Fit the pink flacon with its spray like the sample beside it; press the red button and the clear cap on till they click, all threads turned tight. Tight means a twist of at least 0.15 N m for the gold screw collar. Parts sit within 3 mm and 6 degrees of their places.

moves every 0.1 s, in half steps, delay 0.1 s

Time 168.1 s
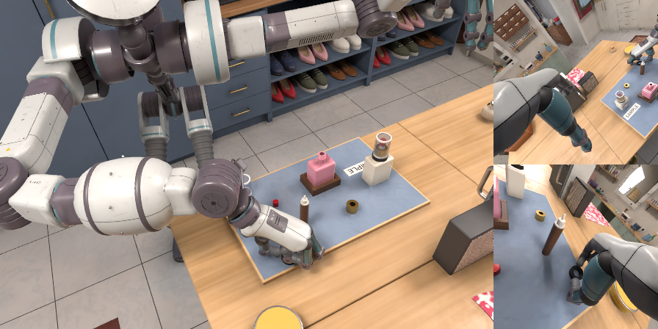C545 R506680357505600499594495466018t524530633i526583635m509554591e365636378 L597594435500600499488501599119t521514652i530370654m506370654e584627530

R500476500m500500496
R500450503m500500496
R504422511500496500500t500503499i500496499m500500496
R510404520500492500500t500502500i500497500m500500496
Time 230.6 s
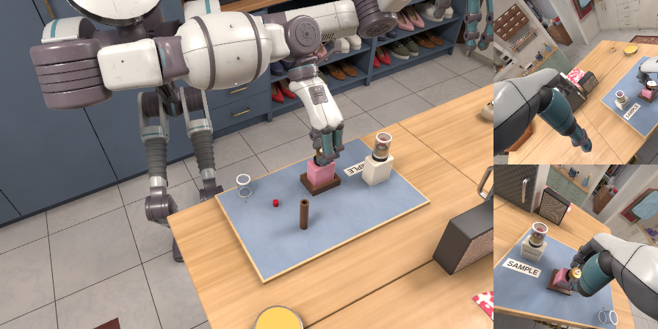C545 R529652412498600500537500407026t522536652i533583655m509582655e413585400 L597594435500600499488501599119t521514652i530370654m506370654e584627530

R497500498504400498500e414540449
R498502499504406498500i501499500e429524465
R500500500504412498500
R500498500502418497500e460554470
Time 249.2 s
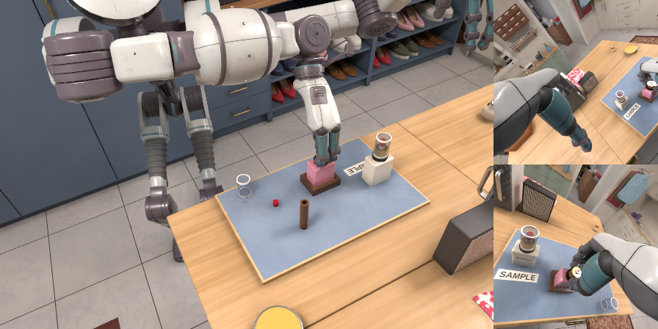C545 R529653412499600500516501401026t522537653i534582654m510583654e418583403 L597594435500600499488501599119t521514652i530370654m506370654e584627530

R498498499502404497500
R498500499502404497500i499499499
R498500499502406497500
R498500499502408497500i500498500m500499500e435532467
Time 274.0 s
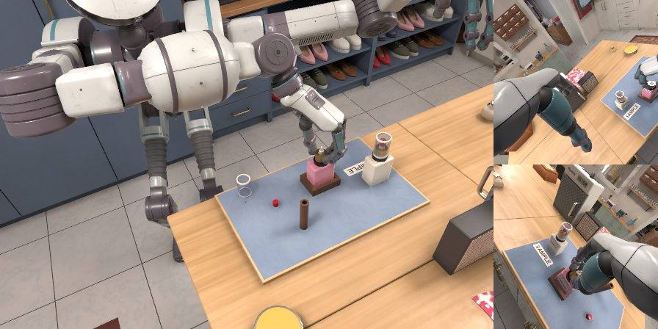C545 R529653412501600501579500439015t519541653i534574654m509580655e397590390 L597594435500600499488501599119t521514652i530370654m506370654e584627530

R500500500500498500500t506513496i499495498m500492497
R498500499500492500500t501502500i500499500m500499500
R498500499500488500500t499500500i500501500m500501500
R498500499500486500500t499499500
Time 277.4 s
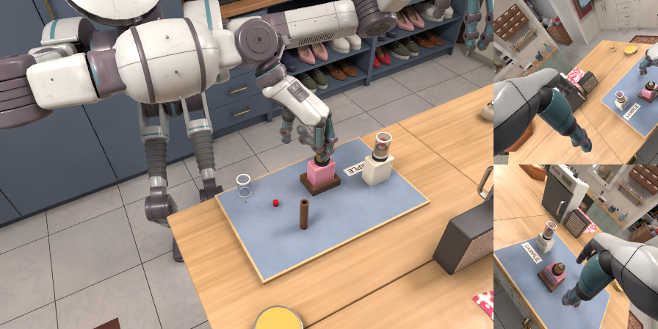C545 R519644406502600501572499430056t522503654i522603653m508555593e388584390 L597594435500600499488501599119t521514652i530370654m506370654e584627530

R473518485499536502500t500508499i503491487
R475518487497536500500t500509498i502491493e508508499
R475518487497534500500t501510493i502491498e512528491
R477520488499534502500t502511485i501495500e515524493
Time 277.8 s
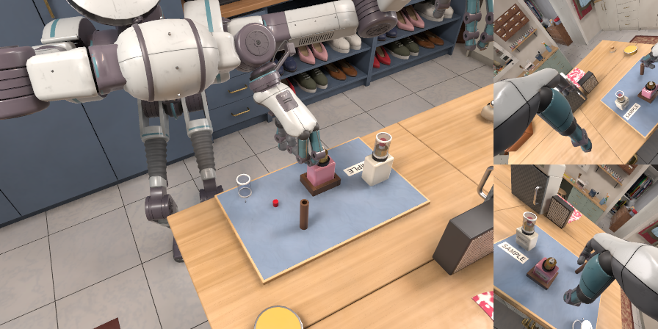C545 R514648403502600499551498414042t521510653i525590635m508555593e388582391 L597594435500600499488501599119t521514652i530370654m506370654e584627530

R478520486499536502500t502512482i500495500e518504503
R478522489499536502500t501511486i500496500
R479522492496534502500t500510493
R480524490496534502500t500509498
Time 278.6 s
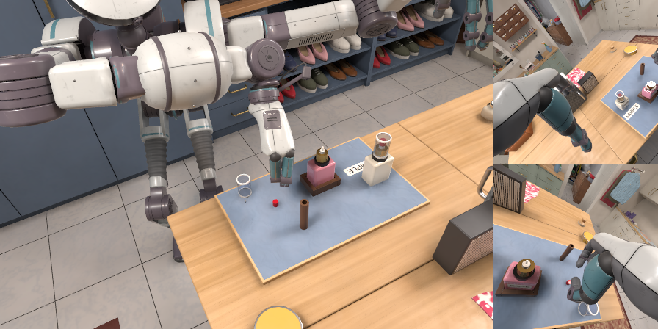C545 R504658398501600497502497400014t524533634i526581635m508555593e395586392 L597594435500600499488501599119t521514652i530370654m506370654e584627530

R484532491498536503500t500502499i501496499m500500499
R488536493499536502500t499500500i500499500m500499500
R490540493499534502500t500501500i500499500
R492542494498532503500i500502500m500500501
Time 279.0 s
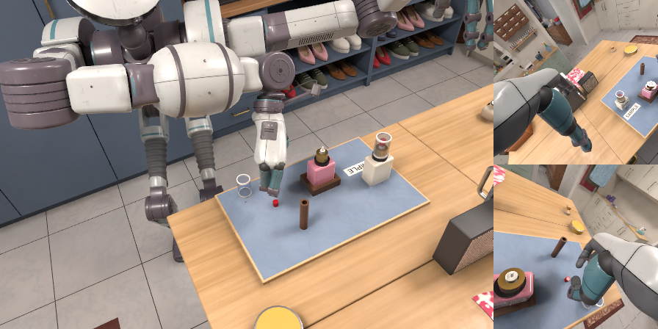C545 R501665396499600496476495403011t524535633i526579635m508554592e400589392 L597594435500600499488501599119t521514652i530370654m506370654e584627530

R494542498498530503500t500501500
R496534499499524502500i500501500
R500524500499516502500
R500512500
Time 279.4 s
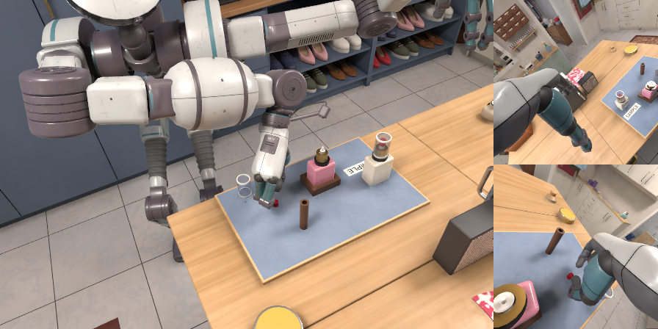C545 R499673396497600495456494410012t524536633i526581635m508554593e406594393 L597594435500600499488501599119t521514652i530370654m506370654e584627530

R500506500
hold
hold
hold
R502512501e499516494
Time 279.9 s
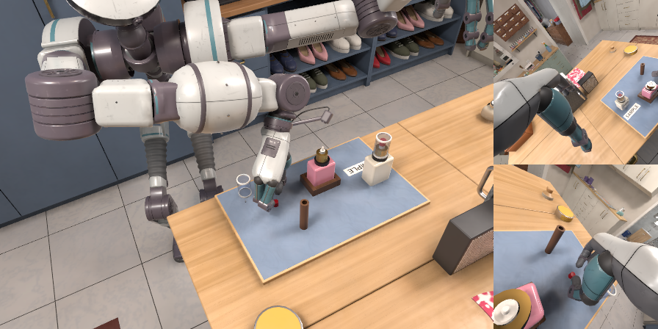C545 R499675395496600495453494412012t524536633i526581635m508554593e408595393 L597594435500600499488501599119t521514652i530370654m506370654e584627530

R503522500498500499500e500532490
R501524498e498536489
R501518498e499530492
R500510500e499520494
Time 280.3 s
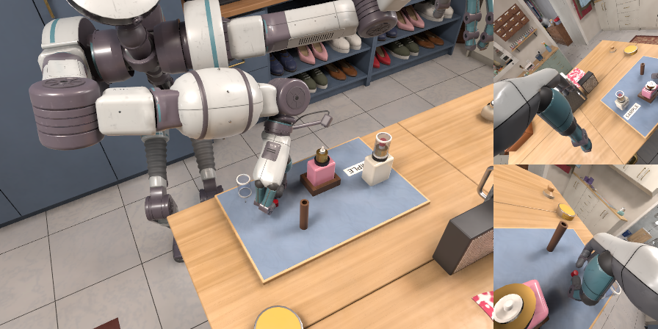C545 R500678395496600494453493412012t524536633i526581635m508554593e408600392 L597594435500600499488501599119t521514652i530370654m506370654e584627530

R500504500
R500500500
hold
hold
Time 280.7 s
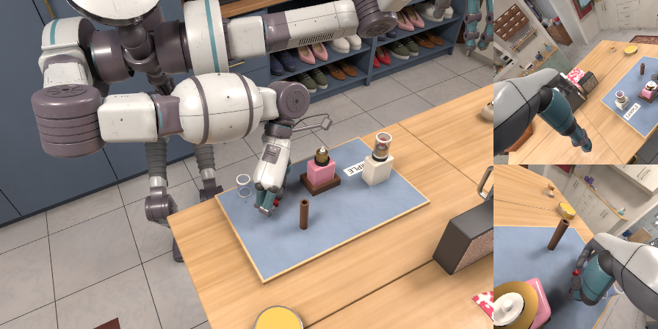C545 R500680395496600494453493412012t524536633i526581635m508554593e408603391 L597594435500600499488501599119t521514652i530370654m506370654e584627530

hold
hold
Rt500501500i500499500
Rt500505500i500496500
hold
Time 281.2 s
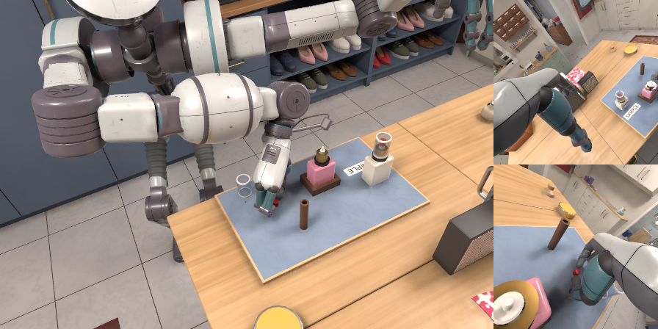C545 R500680395497600494453493412011t524536633i526580635m508554593e408603391 L597594435500600499488501599119t521514652i530370654m506370654e584627530

Ri500496500
Rt500502500i501496500
Ri501496500
Rt500502500i501496500
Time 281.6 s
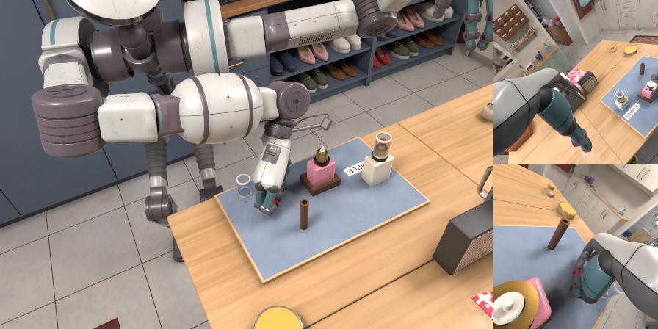C545 R500680395496600494453493412004t524541633i527575635m508554593e408603391 L597594435500600499488501599119t521514652i530370654m506370654e584627530

Rt500503500i500496500
Rt499500500i500498500
Rt500501499i500499499m500500499
Rt501503498i501497498m500500496
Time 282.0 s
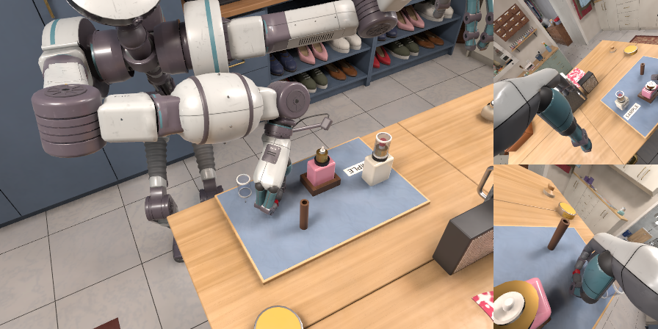C545 R500679395497600494453493412002t524541634i527573635m508554593e408603391 L597594435500600499488501599119t521514652i530370654m506370654e584627530

Rt501505497i500496497
R500496500i500496498m500500496
R502480501500498500500t501505498i501495498m500500496
R506458505500496500500m500500496
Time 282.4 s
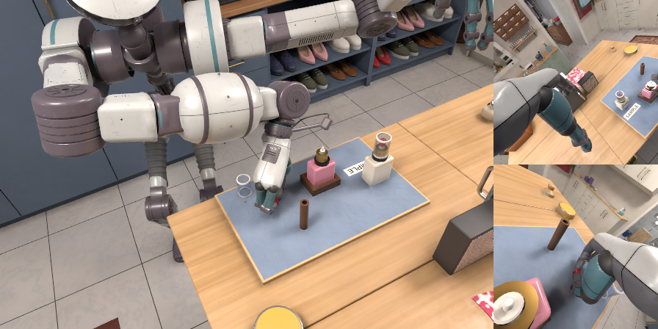C545 R500679395496600494453493412000t524543632i527572634m508555589e408603391 L597594435500600499488501599119t521514652i530370654m506370654e584627530

R519434511500490500500m500500496
R536420519500486500500i500496499m500500496
R550416527500482500500
R559420531500480500500m501500496e532438538
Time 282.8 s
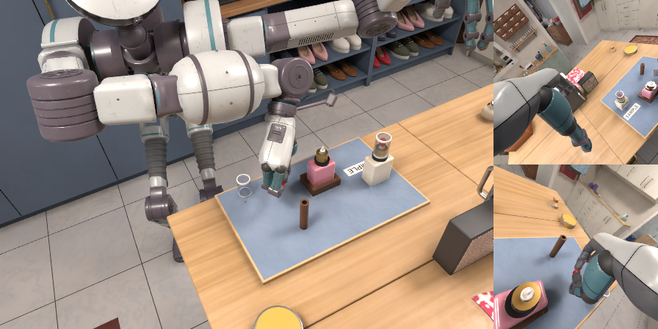C545 R505665398497600494461493408000t524543632i527572635m508555584e409596393 L597594435500600500488501599119t521514652i530370654m506370654e584627530

R564426535500480500500e536426549
R567428537500480500500t500505499i501495498m500500497e539440548
R570438539501480498500m500501498
R568452535500484497500
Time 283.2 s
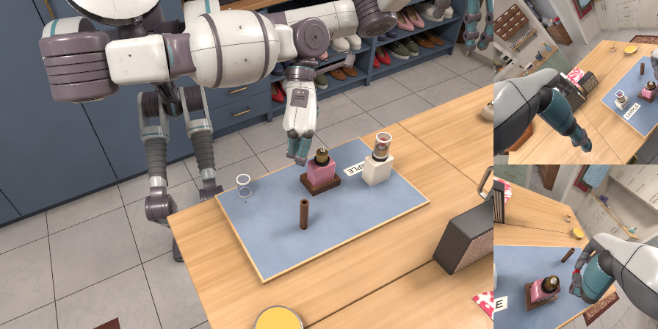C545 R519649406497600494475493404000t524543633i527572635m509555580e417583403 L597594435500600499488501599119t521514652i530370654m506370654e584627530

R551484525500488497500
R529510514
R511516506500496500500
hold
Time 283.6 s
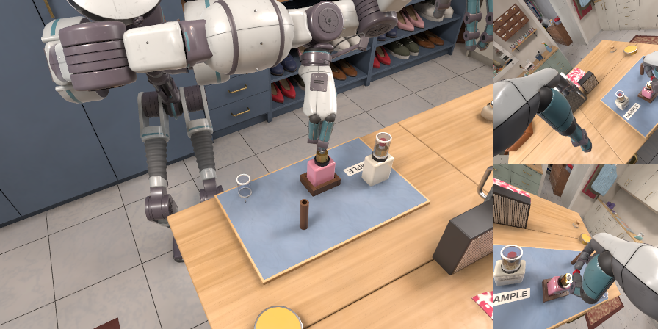C545 R528646411498600494482493402000t524543633i527572635m509556579e424582408 L597594435500600499488501599119t521514652i530370654m506370654e584627530

R500502500
hold
R500502500
hold
hold
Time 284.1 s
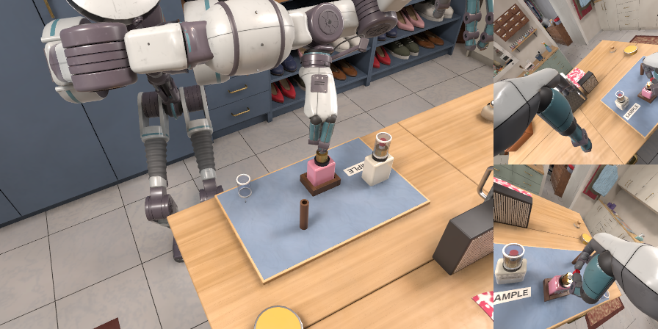C545 R528647411498600493482493402000t524543633i527572635m509556579e424582408 L597594435500600499488501599119t521514652i530370654m506370654e584627530

hold
R500504500
R502508501497500500500
R502510501
R502508501
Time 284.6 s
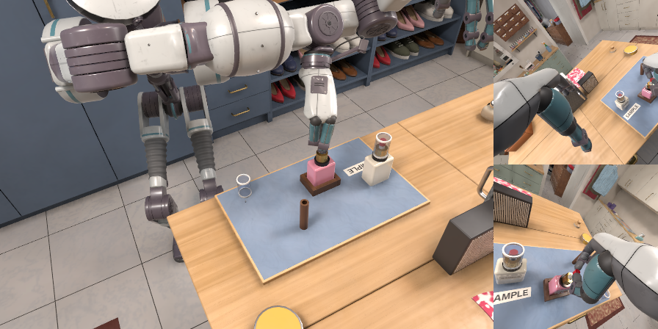C545 R528648411498600493482493402000t524543633i527572635m509556579e425582408 L597594435500600499488501599119t521514652i530370654m506370654e584627530

R500506500
R500506500
hold
R500502500
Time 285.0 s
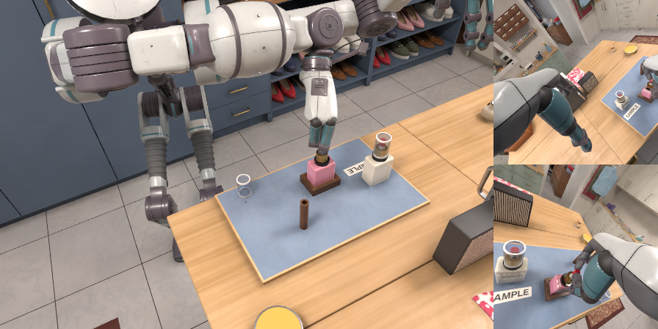C545 R529649411498600492482492402000t524543633i527572635m509556579e425583408 L597594435500600499488501599119t521514652i530370654m506370654e584627530

hold
hold
R500504500t501503499i501497499
R500506500499500502500t500500499i500499500
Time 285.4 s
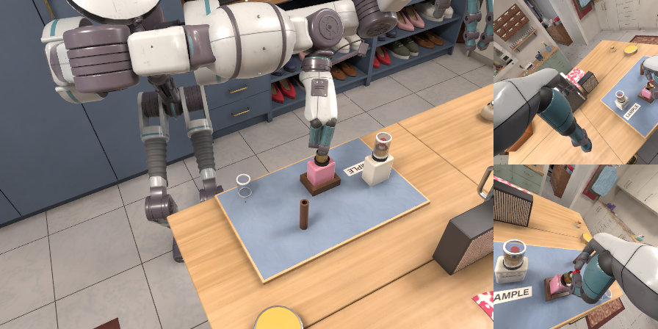C545 R529650411498600492482492402000t524543633i527572635m509556579e425583408 L597594435500600499488501599119t521514652i530370654m506370654e584627530

R500506500t500499500i500501500
Rt500499500
Rt500499500i500501499
Rt500499500i500501500
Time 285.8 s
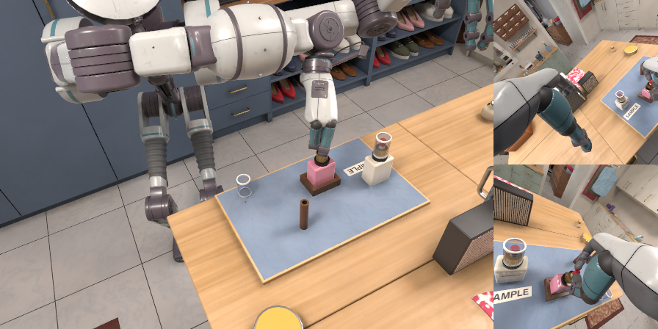C545 R529651411497600492482491402003t524541633i527573636m509556579e426583408 L597594435500600499488501599119t521514652i530370654m506370654e584627530

R500492500504502498500t500495500i499506500m500500501
R498482499508504496500t500495500i499508500m500499506
R498476499510504497500t500496500i499505500m500500507
R498478499510504497500t500499500m500500507
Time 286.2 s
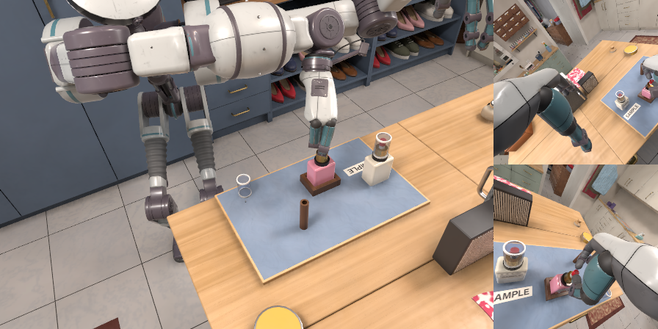C545 R529649411499600494481494402009t524538633i526578635m509555581e425583408 L597594435500600499488501599119t521514652i530370654m506370654e584627530

R500486500m500500507
Rm500499506
Rm499499505
hold
